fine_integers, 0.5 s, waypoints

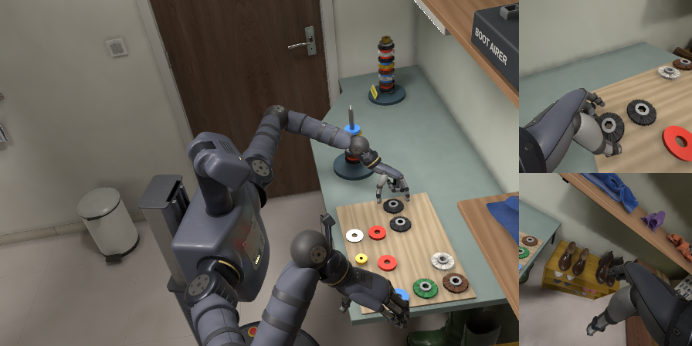R 460 -280 387, 0 0 -100, 100 0 0, 96, tips 15 -12 123, 21 106 124, 4 106 125, -13 107 122, -28 104 102. L 493 413 47, 6 -48 -87, -98 -17 3, 56, tips 15 1 124, 15 -95 126, 6 -44 74, -10 -40 66, -21 -39 60. Camera 511 -873 1256, -28 73 -62, 96 21 -18
45970,-28009,38662,-22215,-22212,2,9600,1495,-1204,12306,2111,10565,12424,395,10632,12532,-1254,10668,12163,-2815,10435,10223,49257,41261,4662,21088,-17579,5222,5567,1474,131,12428,1499,-9511,12567,629,-4360,7416,-977,-4039,6577,-2148,-3936,5967

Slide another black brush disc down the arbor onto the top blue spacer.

45986,-28003,38660,-22210,-22213,3,9600,1492,-1200,12307,2112,10562,12425,393,10631,12533,-1256,10666,12164,-2816,10434,10224,49227,41318,2221,21095,-17577,5229,4717,1483,-587,12431,1499,-8987,12567,632,-4312,7398,-980,-4033,6517,-2131,-3937,5979
